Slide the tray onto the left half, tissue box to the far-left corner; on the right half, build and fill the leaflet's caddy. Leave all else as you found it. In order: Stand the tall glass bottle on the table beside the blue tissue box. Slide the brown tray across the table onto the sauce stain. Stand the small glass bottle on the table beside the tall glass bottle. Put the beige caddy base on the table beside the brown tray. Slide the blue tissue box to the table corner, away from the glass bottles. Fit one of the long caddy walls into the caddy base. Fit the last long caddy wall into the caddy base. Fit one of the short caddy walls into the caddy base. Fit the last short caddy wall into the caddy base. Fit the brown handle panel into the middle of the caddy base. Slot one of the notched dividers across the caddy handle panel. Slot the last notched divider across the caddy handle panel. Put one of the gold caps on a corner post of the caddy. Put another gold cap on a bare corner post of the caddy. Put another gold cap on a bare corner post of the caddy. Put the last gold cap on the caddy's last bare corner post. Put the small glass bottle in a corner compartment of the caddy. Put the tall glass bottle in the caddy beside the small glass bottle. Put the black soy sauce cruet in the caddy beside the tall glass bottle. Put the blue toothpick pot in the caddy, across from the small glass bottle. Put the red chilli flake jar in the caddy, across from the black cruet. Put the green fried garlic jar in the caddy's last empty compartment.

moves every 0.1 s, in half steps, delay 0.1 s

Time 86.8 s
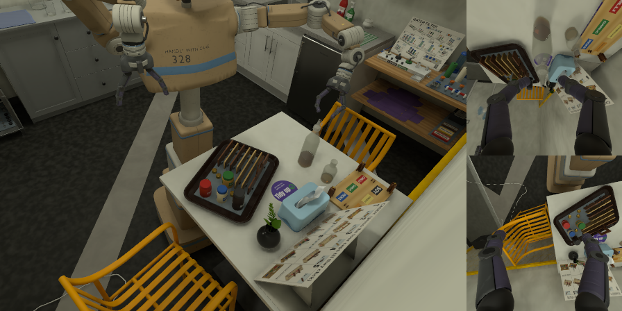C546 R440636440500600500588500547126t500426646i500574647e390563469 L610679492471585456583500444047t500532646i500468646e597610568

L494498502
L489510498
L483522492
L478530488
L477534486
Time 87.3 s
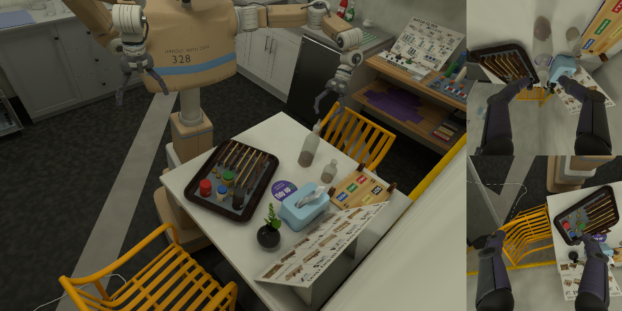C546 R440636440500600500588500547126t500426646i500574647e390563469 L609683491471585456583500444047t500532646i500468646e597612568

L477536484
L481536482
L482538480
L484538482
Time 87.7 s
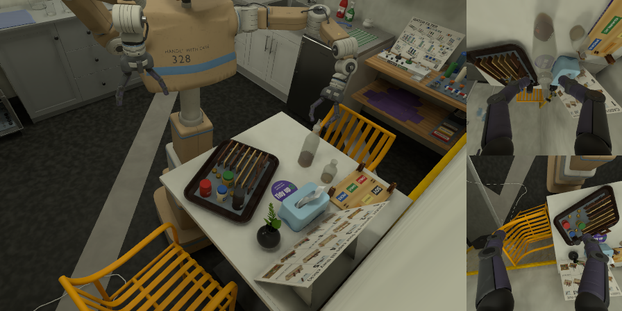C546 R440636440500600500588500547126t500426646i500574647e390563469 L605691487471585456583500444047t500532646i500468646e597616565

L486530485
L488520489
hold
hold
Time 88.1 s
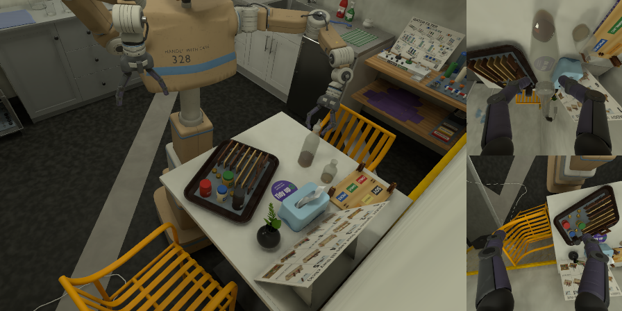C546 R440636440500600500588500547126t500426646i500574647e390563469 L603697484471585456583500444047t500532646i500468646e597619563

L497496502
hold
Lt500494500i500505500
Lt500488500i500512500
Lt500488500
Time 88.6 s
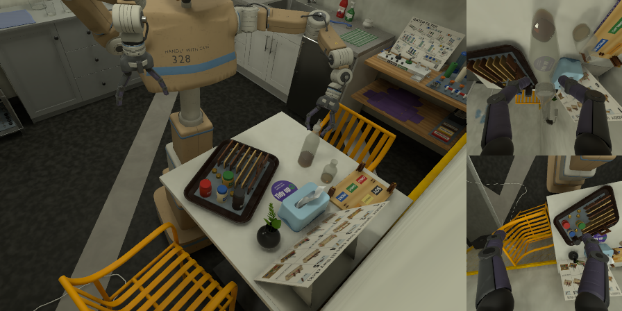C546 R440636440500600500588500547126t500426646i500574647e390563469 L603697484471585456583500444042t500529646i500470646e597619563

Lt500489500i500511500
Lt500498499i500503499
Lt500494497i500510496
Lt500487494i500519492
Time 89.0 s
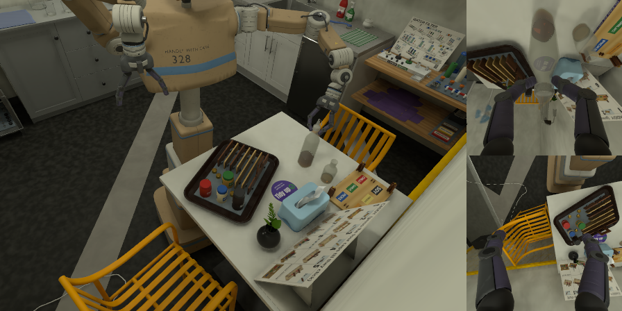C546 R440636440500600500588500547126t500426646i500574647e390563469 L603697483471585456583500444024t500520646i500480646e597619563

Lt500483493i500523490
hold
Lt500482493i500523490
hold
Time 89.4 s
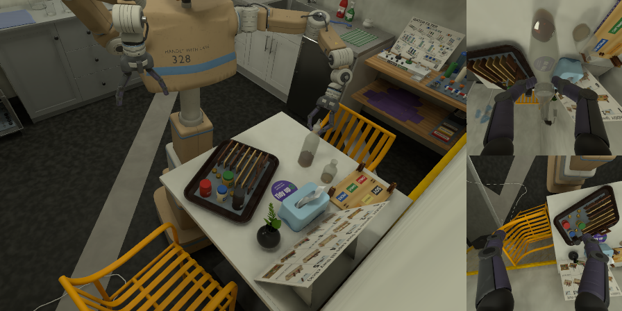C546 R440636440500600500588500547126t500426646i500574647e390563469 L603697483471585456583500444020t500519645i500482645e597619563

hold
L496494501t500489496i500516494
L496482501t500494498i500509497
L494468499
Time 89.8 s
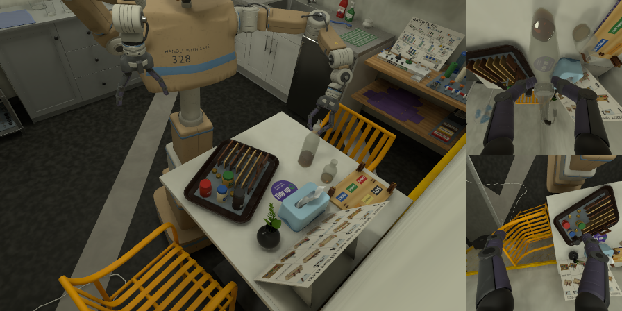C546 R440636440500600500588500547126t500426646i500574647e390563469 L603697484471585456583500444020t500518645i500481645e597618563

L490460492t500492498i500511497
L482458483500498500500t500490497i500514495
L469462463500496500500t500488496i500517494
L458468446500494500500t500487495i500520492e490486459
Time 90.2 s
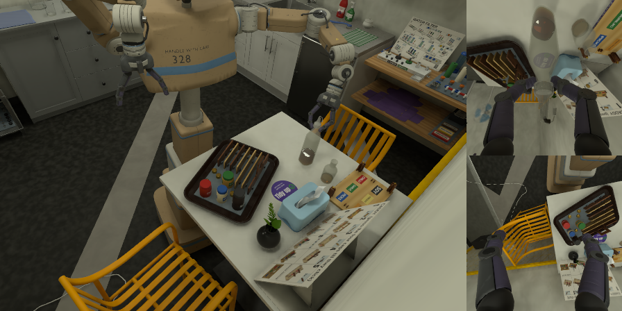C546 R440636440500600500588500547126t500426646i500574647e390563469 L601691481471585455584500445020t500518646i500481646e596615561

L449476433500492500500t500486494i500523490e484488446
L444480422500490500500t500484493i500525489e480492437
L440486420500490500500e477500432
L442488423500490500500t500483493i500526488e470498429
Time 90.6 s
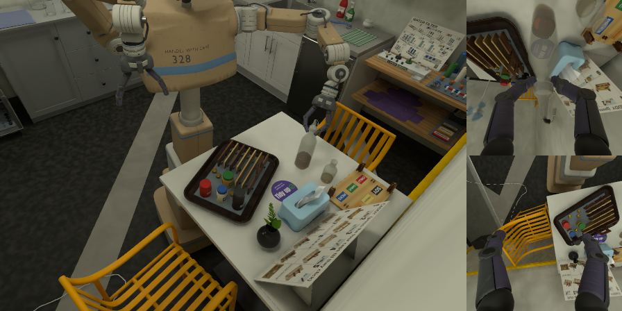C546 R440636440500600500588500547126t500426646i500574647e390563469 L591687466474585454587500450019t500517645i500481646e593614550

L440492422500490500500
L441492421499490498500
L441496421499490498500
L444498425499490498500
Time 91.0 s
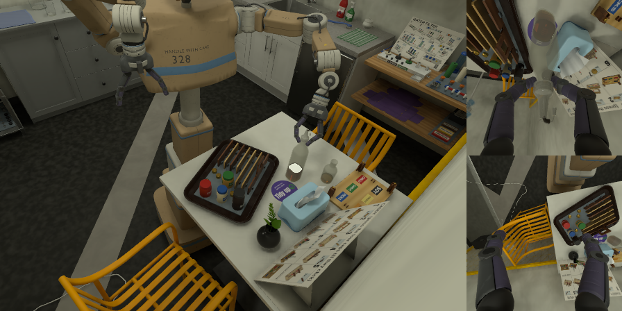C546 R440636440500600500588500547126t500426646i500574647e390563469 L580687449477585453590500456019t500517645i500481646e585614535

L449504433499492498500
L453508440497492499500
L464514456498494501500
L475518473500496500500
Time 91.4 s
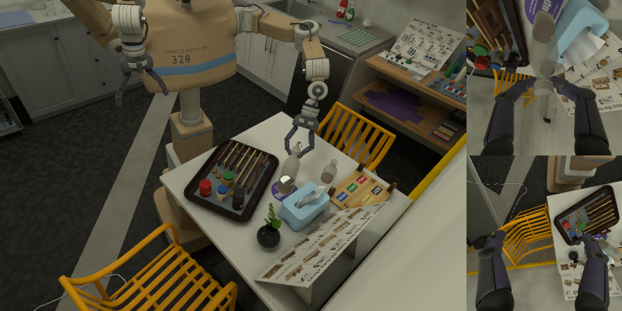C546 R440636440500600500588500547126t500426646i500574647e390563469 L570689435479585451592500462019t500517645i500481646e575617523

L488518489499498498500
L496516498
L499508506
L499500506
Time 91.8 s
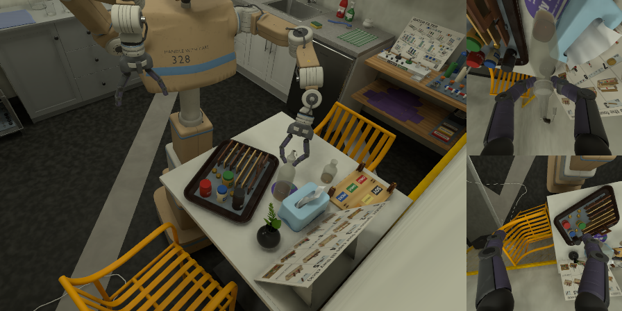C546 R440636440500600500588500547126t500426646i500574647e390563469 L568693431480585451593500463018t500517645i500481646e573620521

hold
L498494504
hold
hold
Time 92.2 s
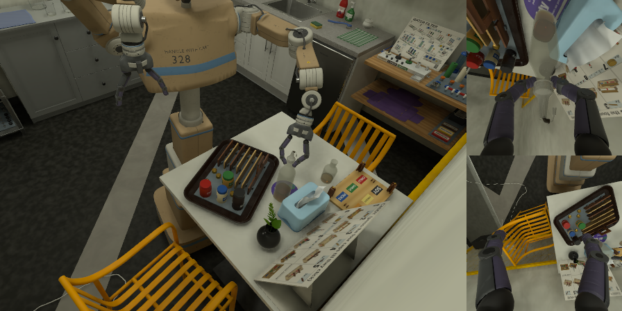C546 R440636440500600500588500547126t500426646i500574647e390563469 L568694431480585451593500463018t500517645i500481646e573620521

L500494507
L501494509
hold
hold
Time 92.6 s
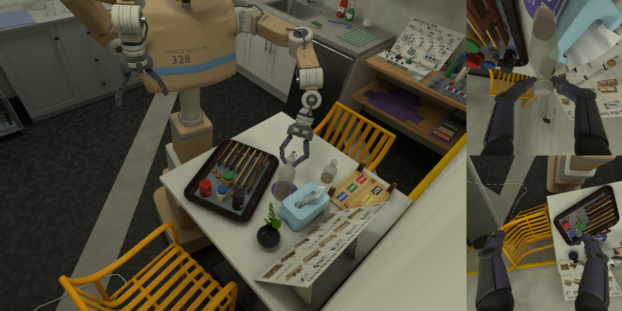C546 R440636440500600500588500547126t500426646i500574647e390563469 L568694432480585451593500463018t500517645i500481646e573620521

hold
L493502504
L490510507
L490514507
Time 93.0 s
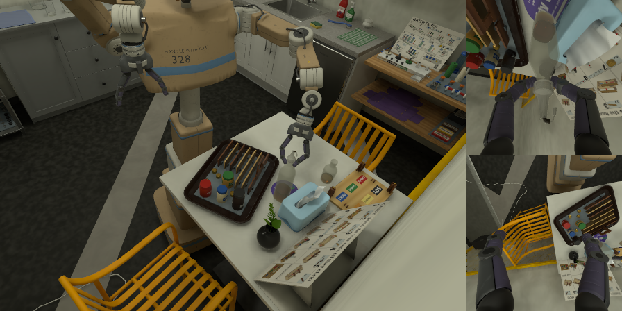C546 R440636440500600500588500547126t500426646i500574647e390563469 L567695432480585451593500463018t500517645i500481646e573621521

L494510506
hold
L499500506
hold
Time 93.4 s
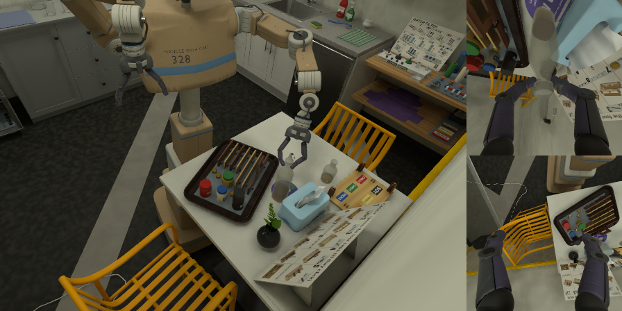C546 R440636440500600500588500547126t500426646i500574647e390563469 L567697432480585451593500463018t500517645i500481646e573622521

hold
L499500506t500488495i500520491
Lt500496499i500507498
Lt500501500i500499500
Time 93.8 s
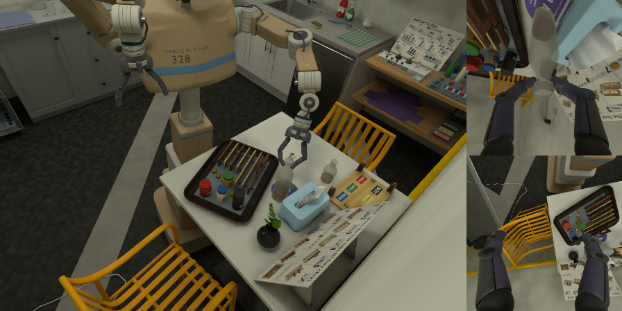C546 R440636440500600500588500547126t500426646i500574647e390563469 L567697432480585451593500463019t500517645i500482646e573622521

Lt500503500i500497500
Lt500504500i500495500
Lt500518500i500482500
Lt500533499i500472501
